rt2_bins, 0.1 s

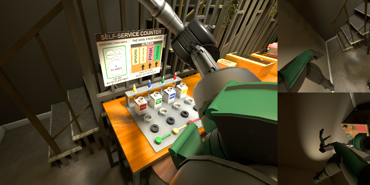R 358 5 693, -10 70 71, -2 71 -70, 96, tips 15 -12 123, 23 106 124, 6 106 125, -10 40 66, -21 39 60. L 326 375 537, 0 0 -100, -100 0 0, 96, tips 15 12 123, 21 -106 124, 4 -106 125, -13 -107 122, -28 -104 102. Base. Head -45 36. Camera 67 -62 525, 57 -57 -59, -71 -71 1

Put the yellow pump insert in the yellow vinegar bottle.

0 151 105 123 153 182 128 0 128 128 128 128 128 128 128 128 128 128 128 128 128 128 128 128 128 128 128 128 128 0 128 128 128 128 128 128 128 128 128 128 128 128 128 128 128 128 128 128 128 128
